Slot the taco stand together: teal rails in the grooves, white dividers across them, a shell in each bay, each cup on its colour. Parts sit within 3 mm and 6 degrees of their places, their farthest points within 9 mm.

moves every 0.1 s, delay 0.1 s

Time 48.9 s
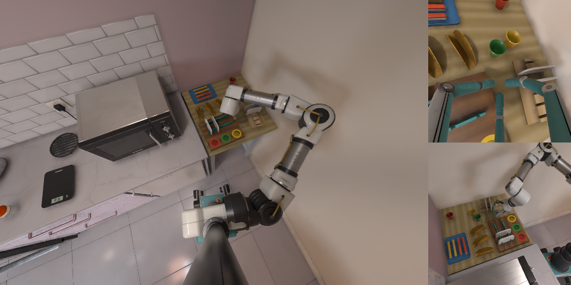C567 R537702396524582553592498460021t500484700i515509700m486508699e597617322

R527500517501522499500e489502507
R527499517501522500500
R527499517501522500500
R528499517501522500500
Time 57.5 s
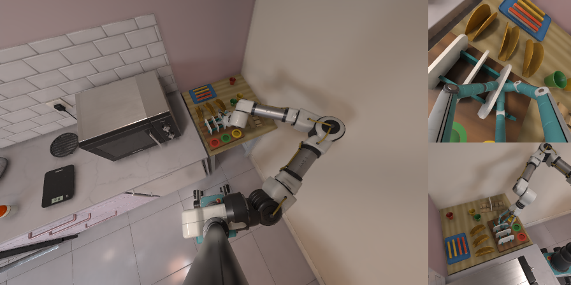C567 R515713383476581553589496546001t500492698i502505699m496505698e612628316

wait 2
R500501499t500512496i486490493m514491494
R500498499t500499500i500500501m500500501e501498498
Ri501500500m499500500
R499496499t500499500i501500500m499500500
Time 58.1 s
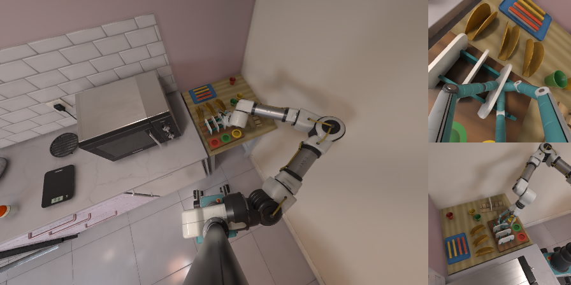C567 R515713383476582553589496546004t500490699i504506700m494506699e612627315

R499490499t500499500i501500499m499500499
R499483499t500498499i501501499m499501499
R502476500500504500500t500493500i509504500m495502500
R506474501500510500500i510503500m494502501
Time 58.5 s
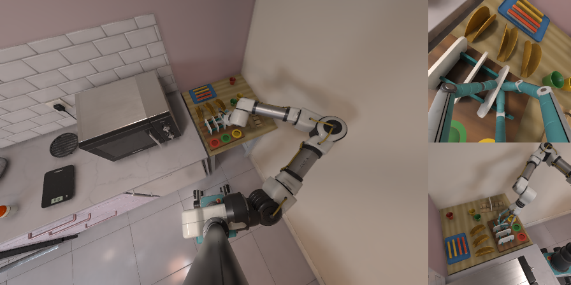C567 R516709383476582553589496546008t500488698i506507699m492507698e612626314

R512478504500516500500t500497501i507501500m494501501
R517484506501519501500
R520491508501521501500e496491499
R522494509501522500500
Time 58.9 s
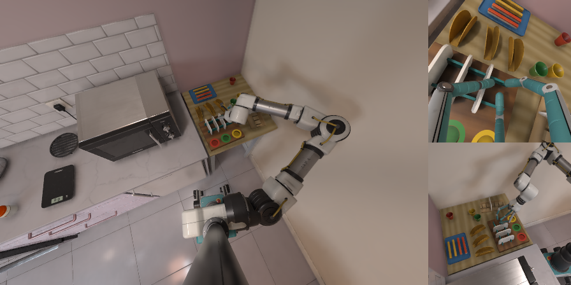C567 R521702385486581556596497528021t500483699i514509699m486508699e612623313

R522496509500523500500
R522498509500523500500
R523500509500523500500
R523500509501522500500
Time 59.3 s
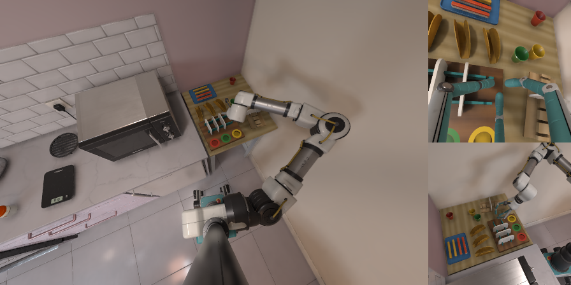C567 R531701389502581558600497500021t500483699i514509699m486508699e609620314

R523500510501522500500
R523499510501523500500
R522500510500523500500
R522500510500522500500e490498507
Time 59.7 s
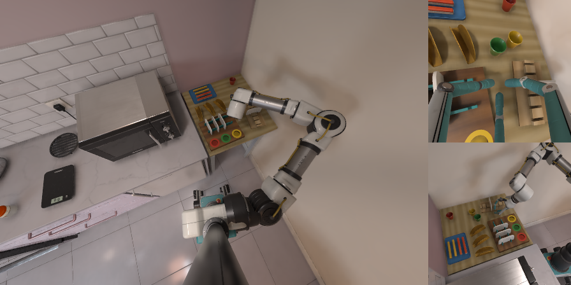C567 R540702393518581556596498472021t500483699i514509699m486508699e606619316

R522500510500522500500e490498507
R523499510501522500500
R523499510501523500500
R523500511501523500500
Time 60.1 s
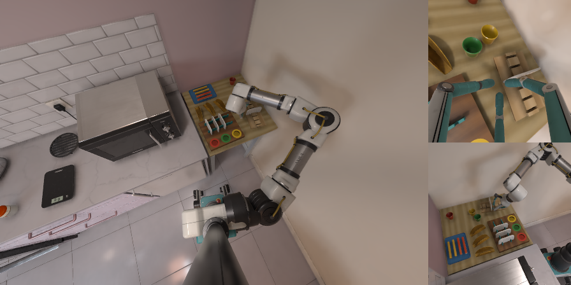C567 R550703397532581549585498447021t500483699i514509699m486508699e602618319

R523499511501522500500
R524499511500522500500
R524499511500522500500
R524499511501522500500
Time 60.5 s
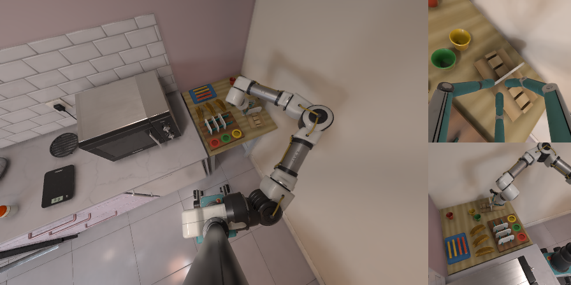C567 R560703400544581538566499425021t500483699i514509699m486508699e598620322

R524500512501522500500
R523500512501522500500
R523503511501522500500
R522507510501521500500
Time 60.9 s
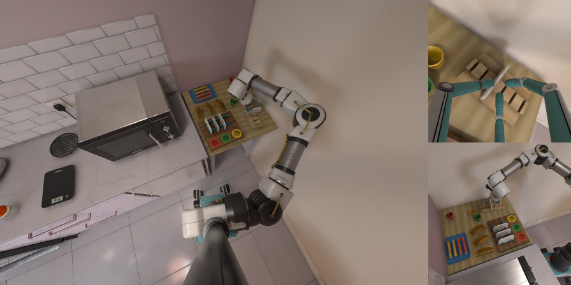C567 R569703404553581525543500410021t500483699i514509699m486508699e594622325

R516510507501515500500e489509509
R508512503500508500500
R502508500
R500504499
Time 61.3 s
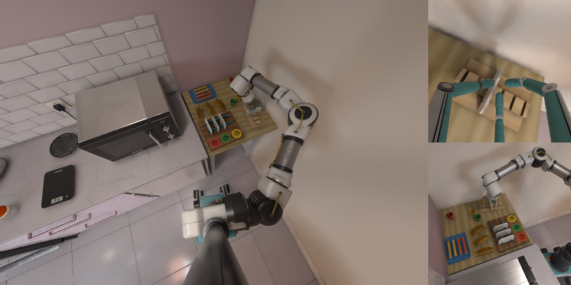C567 R575707406556581515527500404021t500483699i514509699m486508699e590624328

hold
hold
hold
R499505498
R500512498500499500500
